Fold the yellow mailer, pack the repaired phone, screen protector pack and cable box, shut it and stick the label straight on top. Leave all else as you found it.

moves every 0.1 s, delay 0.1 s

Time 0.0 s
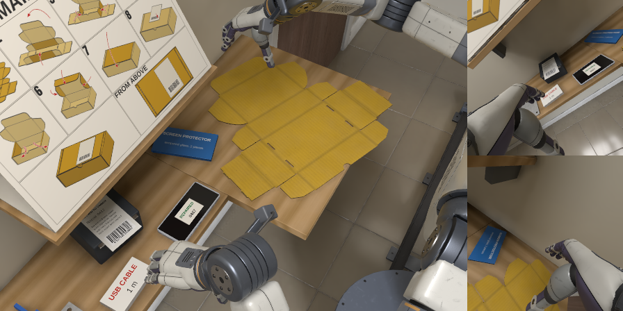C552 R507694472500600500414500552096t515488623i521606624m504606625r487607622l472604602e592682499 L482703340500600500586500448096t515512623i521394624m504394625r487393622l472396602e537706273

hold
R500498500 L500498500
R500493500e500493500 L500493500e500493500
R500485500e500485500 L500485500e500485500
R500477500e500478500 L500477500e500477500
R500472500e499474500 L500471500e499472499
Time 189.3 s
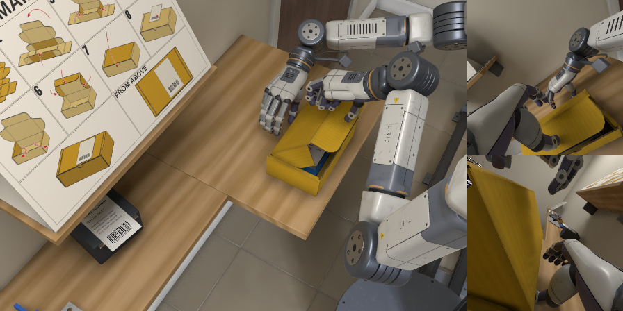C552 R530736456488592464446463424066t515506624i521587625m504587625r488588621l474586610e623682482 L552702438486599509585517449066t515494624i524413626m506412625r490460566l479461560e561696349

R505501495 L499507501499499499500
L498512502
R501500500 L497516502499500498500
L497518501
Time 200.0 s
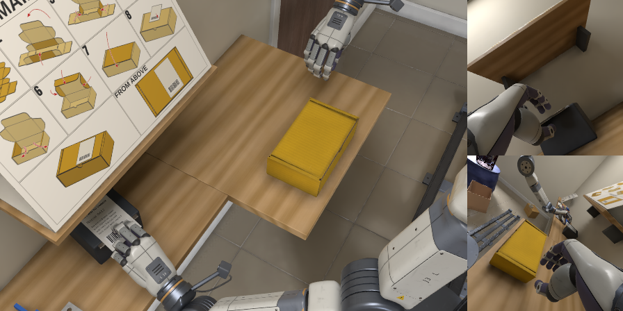C552 R555710477490598486447483417030t515525624i522570625m504570625r488570622l473572609e650666501 L446727373431538562528593475026t515473624i524433626m506433625r490460566l478461559e554694329

Lt500496500i500506500m500505500
Lt500496500i500505500m500505500
Lt500496500i500506500m500505500
Lt500496500i500506500m500505500
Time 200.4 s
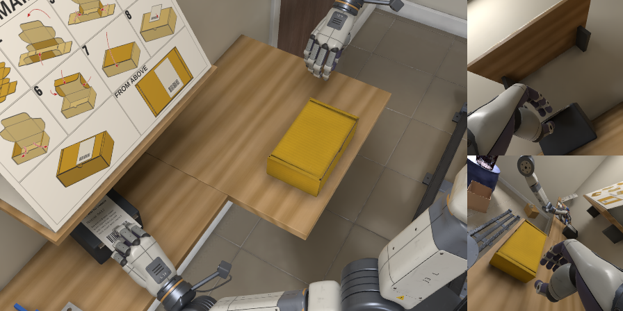C552 R555710477490598486447483417030t515525624i522570625m504570625r488570622l473572609e650666501 L445727373431538562528593475014t515468624i524440626m506439625r490460566l478461559e554694329

Lt500496500i500506500m500505500
Lt500496500i500506500m500505500
Lt499496500i500506500m500505500
Lt499496500i500503500m500505500
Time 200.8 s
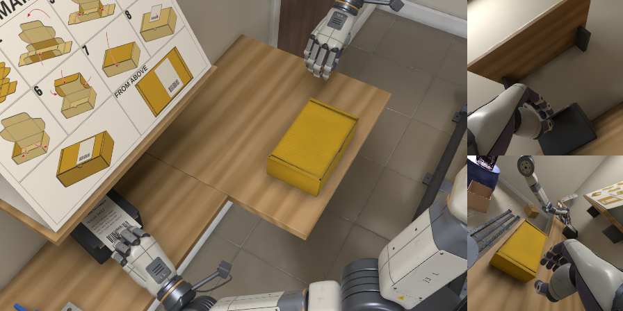C552 R555710477490598486447483417030t515525624i522570625m504570625r488570622l473572609e650666501 L446727373431538562528593475003t516463624i524446626m506445625r490460566l478461559e554694329

Lt500495500i499501499m500504500
Lt500496499i499505498m500501499
Lt501490496i498506497m500503497r500500498l501500498
Lt502485494i498508497m500506496r500500497
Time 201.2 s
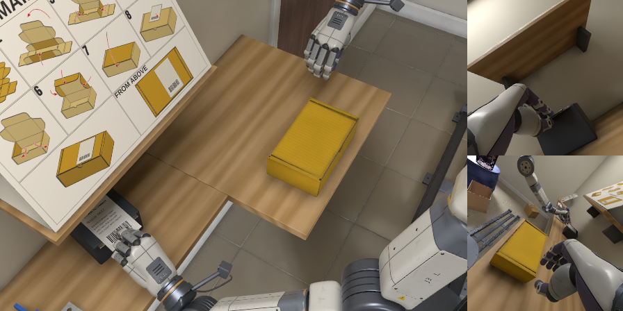C552 R555710477490598486447483417030t515525624i522570625m504570625r488570622l473572609e650666501 L446726373431538562528593475000t515463625i524449626m506447626r490460566l478461559e554694329

Lt502484494l501500497
Lm500504498r500500497
Lr500500497l501500498
Ll500500498
